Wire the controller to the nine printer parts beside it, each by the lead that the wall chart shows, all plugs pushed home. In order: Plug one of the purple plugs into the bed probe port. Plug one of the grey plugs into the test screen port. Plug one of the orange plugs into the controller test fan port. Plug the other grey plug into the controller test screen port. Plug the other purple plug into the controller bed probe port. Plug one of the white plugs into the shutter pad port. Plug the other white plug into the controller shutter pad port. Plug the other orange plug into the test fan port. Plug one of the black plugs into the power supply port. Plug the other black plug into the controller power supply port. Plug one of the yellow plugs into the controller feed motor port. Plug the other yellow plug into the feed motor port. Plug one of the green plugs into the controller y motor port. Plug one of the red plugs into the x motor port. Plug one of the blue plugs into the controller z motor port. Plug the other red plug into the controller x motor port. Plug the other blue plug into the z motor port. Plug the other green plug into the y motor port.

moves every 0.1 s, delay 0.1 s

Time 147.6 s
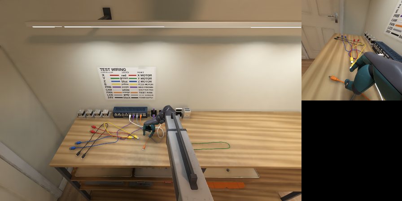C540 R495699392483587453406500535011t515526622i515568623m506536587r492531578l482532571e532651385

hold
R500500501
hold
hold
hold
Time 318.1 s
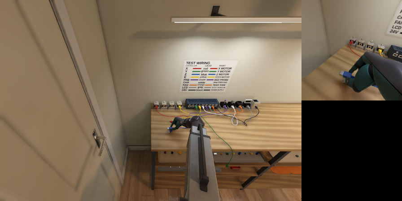C539 R541698414449586497494501600000t516533622i517560622m507532572r492528566l483531558e565649366

R534499528500531499500t502515494i501487496r500500497
R535499530500532499500t501515494i502485495
R535499529500533499500t501516494i503483495
R533499528501532499500
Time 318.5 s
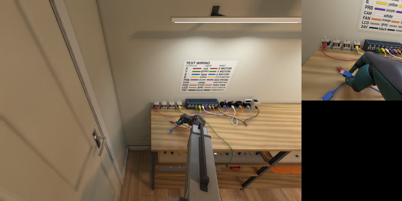C539 R556697426453586518538501593000t517535621i516560622m507532570r492529565l484531557e565649368

R530499527501530499500
R531499528500530499500
R533498530500531499500
R532498530500531499500
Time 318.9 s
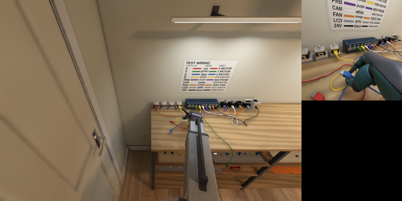C539 R570697438465586537574502567000t517534622i517560622m507532570r492529565l484531557e564649376

R530498528500530499500
R530499528501530498500
R530499529500530498500
R527501527500526499500
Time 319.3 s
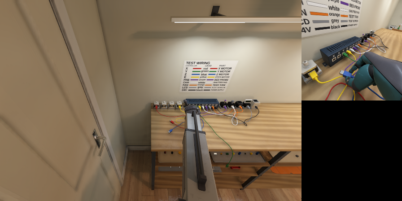C539 R585696451484586548596501529000t517534622i517560622m507532570r492529565l484531557e562649392

R521504525500521499500
R513508520500513499500
R506510516500507499500
R502510512t501514495i501486496
